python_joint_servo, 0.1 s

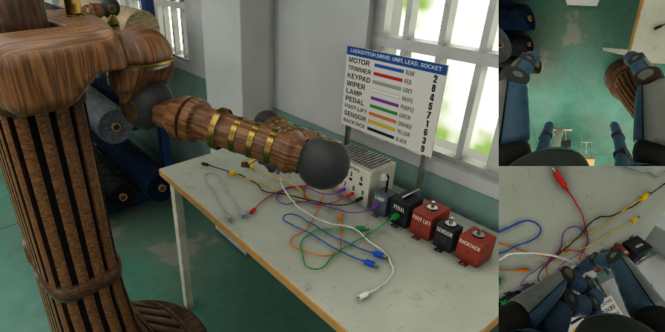R joints 72 83 -110 139 46 -57 50, 572 -202 953, 49 29 -83, 73 39 56, 0, tips 0 33 125, 9 -1 163, 0 -29 68, -9 -1 163. L joints 107 95 -76 115 100 -100 142, 400 649 1162, 0 0 -100, 67 -74 0, 195, tips 0 110 179, 110 0 179, 0 -110 179, -110 0 179. Torso joints 342. Base. Camera -352 -1149 1640, 57 69 -45, 77 -64 -2
right.servo_j([1.262, 1.455, -1.911, 2.432, 0.796, -0.998, 0.874])
right.gripper.move(0.000)
right.move_thumb(0.000, 0.033, 0.125)
right.move_index(0.009, -0.001, 0.163)
right.move_middle(0.000, -0.029, 0.068)
right.move_ring(-0.009, -0.001, 0.163)
left.servo_j([1.863, 1.653, -1.335, 2.009, 1.750, -1.745, 2.479])
left.gripper.move(0.195)
left.move_thumb(0.000, 0.110, 0.179)
left.move_index(0.110, 0.000, 0.179)
left.move_middle(0.000, -0.110, 0.179)
left.move_ring(-0.110, 0.000, 0.179)
torso.move(0.342)
base.move(0.000, 0.000, 0.000)

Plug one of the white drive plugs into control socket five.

right.servo_j([1.128, 1.372, -1.888, 2.328, 0.750, -1.197, 1.078])
right.move_thumb(0.000, 0.033, 0.123)
right.move_index(-0.004, -0.001, 0.152)
right.move_middle(0.001, -0.024, 0.054)
right.move_ring(0.004, -0.001, 0.153)
left.servo_j([1.864, 1.653, -1.334, 2.009, 1.751, -1.745, 2.478])
